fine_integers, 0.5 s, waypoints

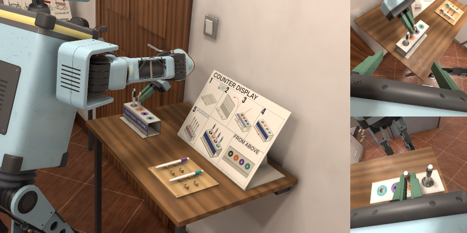R 487 -138 116, -72 35 -59, 44 90 0, 9. L 483 30 210, 4 -70 -71, -100 -5 -1, 110. Base. Camera -890 -1028 849, 79 42 -44, 50 -86 8
48659,-13772,11591,-4991,-21612,-2479,945,48296,2985,21025,18104,-17336,7517,10988,0,0,0

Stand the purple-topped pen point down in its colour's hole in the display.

48678,-13784,11572,-5002,-21631,-2474,3045,48284,2979,21030,18104,-17336,7515,10988,-22,-3,-1
